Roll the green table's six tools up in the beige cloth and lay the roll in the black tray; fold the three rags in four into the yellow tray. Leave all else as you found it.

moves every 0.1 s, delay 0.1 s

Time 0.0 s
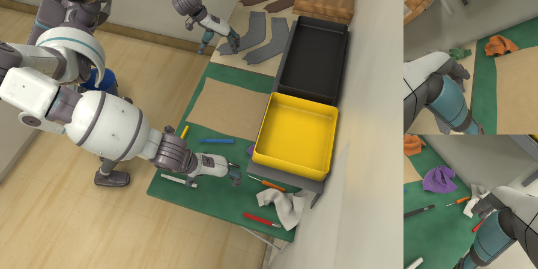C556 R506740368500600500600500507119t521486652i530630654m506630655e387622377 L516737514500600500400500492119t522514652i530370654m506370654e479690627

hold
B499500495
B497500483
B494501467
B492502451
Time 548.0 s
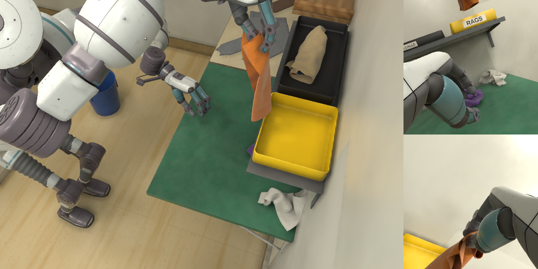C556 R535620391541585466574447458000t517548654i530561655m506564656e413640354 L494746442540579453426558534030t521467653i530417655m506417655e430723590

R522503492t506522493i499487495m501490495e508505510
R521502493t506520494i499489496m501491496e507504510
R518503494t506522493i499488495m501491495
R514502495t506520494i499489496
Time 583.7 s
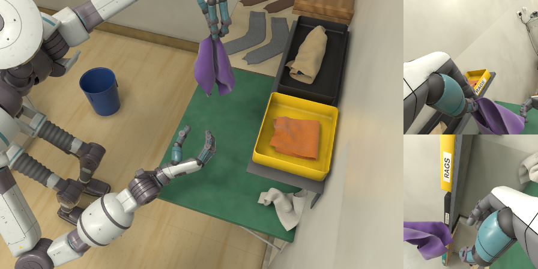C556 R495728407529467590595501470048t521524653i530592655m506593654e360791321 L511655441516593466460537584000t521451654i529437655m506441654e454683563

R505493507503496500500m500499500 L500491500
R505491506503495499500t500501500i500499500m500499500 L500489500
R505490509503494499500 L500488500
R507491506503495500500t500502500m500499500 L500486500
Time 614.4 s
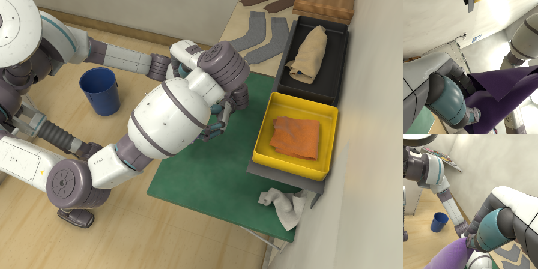C556 R484672416479595523458470586000t518546654i526560653m506562655e425683339 L490728416406479472472500596032t522468653i530416655m506415654e451773528

hold
hold
Lt500498500i500504499m500503500
Lt500496500i500506499m500504500
Li500505500m500504500
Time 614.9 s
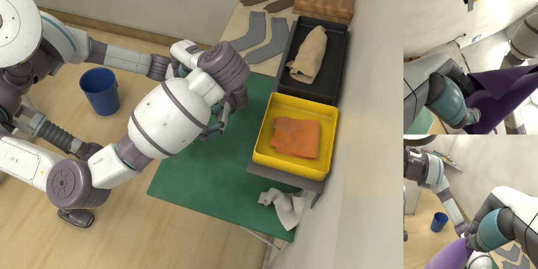C556 R484672416479595523458470586000t518546654i526560653m506562655e425683339 L489728416406479472472500596028t522466653i530419654m506417654e451773528

Lt500497500i500503500m500504500
Lt500497500i500503500m500504500
Lt500497500i500504500m500504500
Lt500497500m500504500
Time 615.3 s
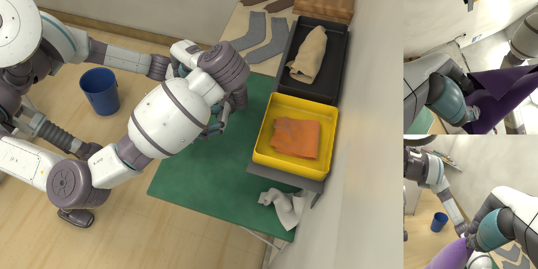C556 R484672416479595523458470586000t518546654i526560653m506562655e425683339 L489728416406479472472500596019t522462653i530423654m506422654e451773528

Lt500497500i500504500m500504500
Lt499497500i500504500m500504500
Lt499496500i500504500m500504500
Li500504500m500504500
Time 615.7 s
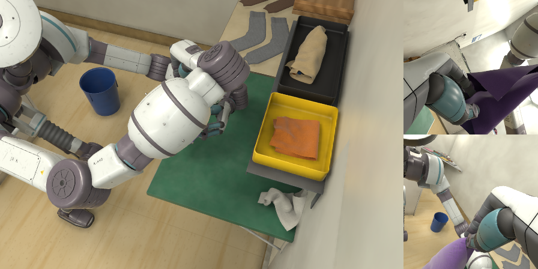C556 R484672416479595523458470586000t518546654i526560653m506562655e425683339 L489728416406479472472500596011t521459653i530428654m506427654e451773528

Lt500496500i500505500m500504500
Lt500496500i500505500m500504500
Lt500496500i500505500m500505500
Lt500496500i500505500m500505500
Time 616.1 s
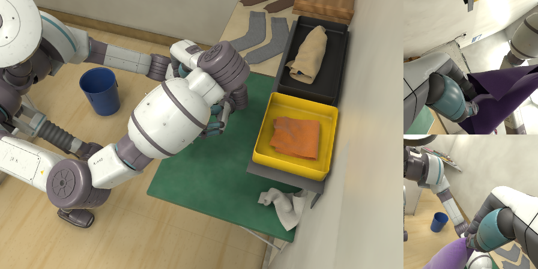C556 R484672416479595523458470586000t518546654i526560653m506562655e425683339 L489728416406479472472500596001t521454653i530433655m506432654e451773528

Lt500496500i500505500m500505500
Lt500495500i500506499m500505500
Lt500494500m500505500
Lt500496499i500504499m500501500
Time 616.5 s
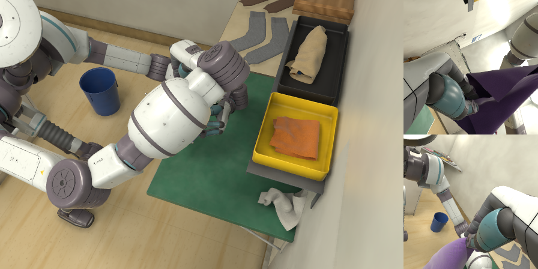C556 R484672416479595523458470586000t518546654i526560653m506562655e425683339 L489728416406479472472500596000t521454654i530435656m506437655e451773528

Lt501486496i499511496m500504498
Lt503476491i499518493m501508496
Lt504469488i499522491m501510495
hold
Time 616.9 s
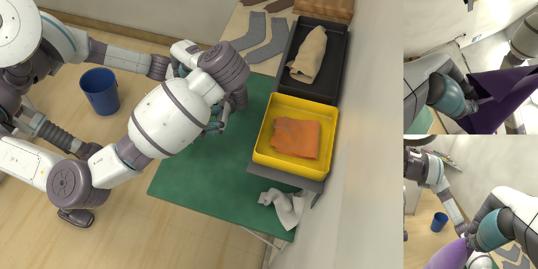C556 R484672416479595523458470586000t518546654i526560653m506562655e425683339 L489728416406479472472500596000t521454654i530436655m506439655e451773528

hold
hold
hold
hold
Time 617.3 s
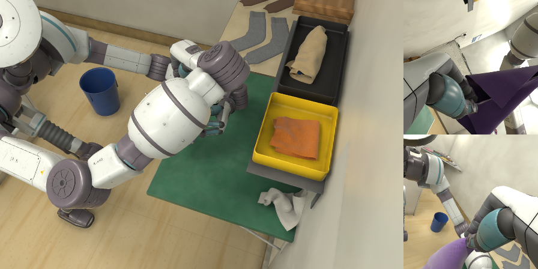C556 R484672416479595523458470586000t518546654i526560653m506562655e425683339 L489728416406479472472500596000t519454654i527436655m506439654e451773528

hold
hold
hold
hold
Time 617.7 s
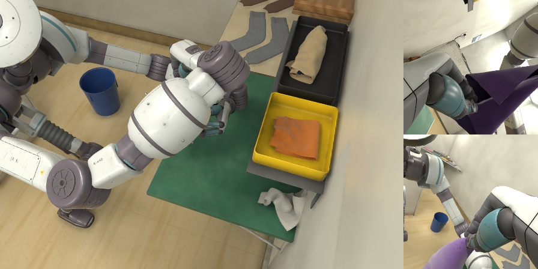C556 R484672416479595523458470586000t518546654i526560653m506562655e425683339 L489728416406479472472500596000t519454654i527436655m506439654e451773528

hold
hold
hold
hold
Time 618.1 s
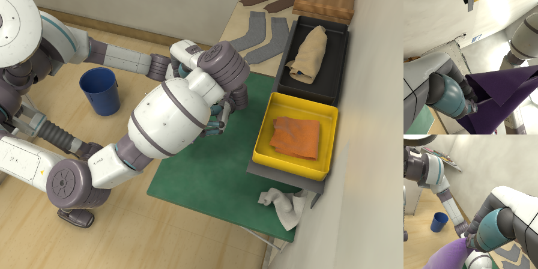C556 R484672416479595523458470586000t518546654i526560653m506562655e425683339 L489728416406479472472500596000t519454654i527436655m506439654e451773528

hold
hold
hold
hold
hold
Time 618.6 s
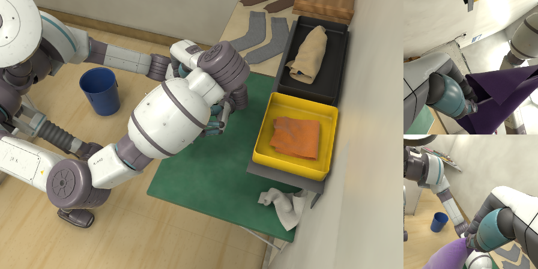C556 R484672416479595523458470586000t518546654i526560653m506562655e425683339 L489728416406479472472500596000t519454654i527436655m506439654e451773528

hold
R500500499501499499500
R500500497502499499500 L500499500500500499500
R499500495504499498500 L501499500500499498500
R498501493506499497500 L501498500500498497500
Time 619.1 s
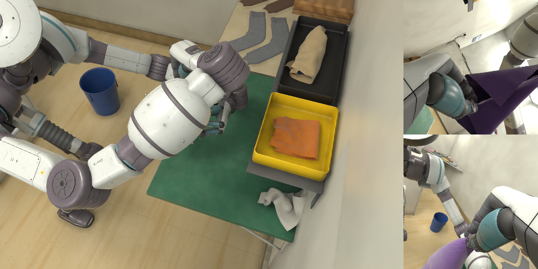C556 R484672415480595524457469585000t518546654i526560653m506562655e425685338 L489728416406480472472500596000t519454654i527436655m506439654e451773528

R498501492507499497500 L501498501501498496500
R499501491507499497500 L501498501501498495500
R498501490506500497500 L501498501501498495500
R498502490506500497500 L501497501502497495500
